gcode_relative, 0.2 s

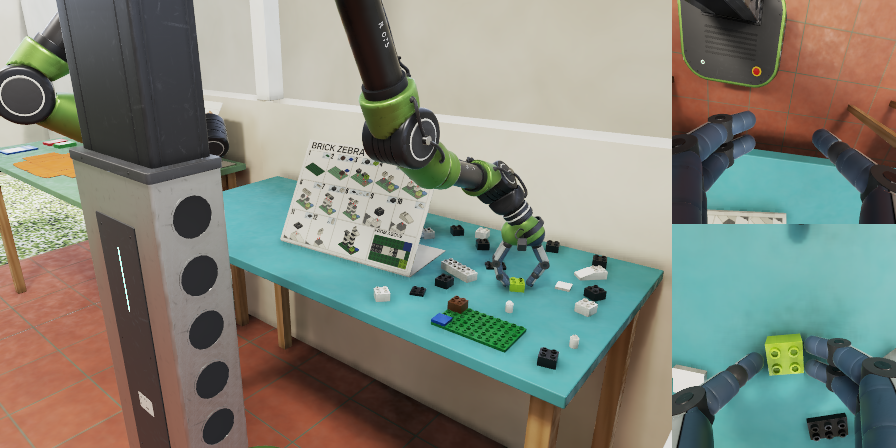R 573 -312 26, 0 0 -100, -48 87 0, 35, tips 0 -27 145, 12 26 146, -12 26 147. L 132 270 137, -1 0 -100, -8 100 0, 50, tips 0 34 145, 12 -33 146, -12 -33 146. Base. Camera -505 -769 581, 68 64 -35, 68 -73 -2

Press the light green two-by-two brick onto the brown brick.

T1 G91 G1 X-0.5 Y-0.1 Z-1.1 A0.0 B0.0 C0.0 S28.1
T1 M100 (thumb) 0.0 1.9 0.0
T1 M100 (index) 0.0 -2.7 0.0
T1 M100 (middle) 0.0 -2.8 0.0
T2 G91 G1 X0.0 Y0.0 Z0.0 A0.0 B0.0 C0.0 S49.7
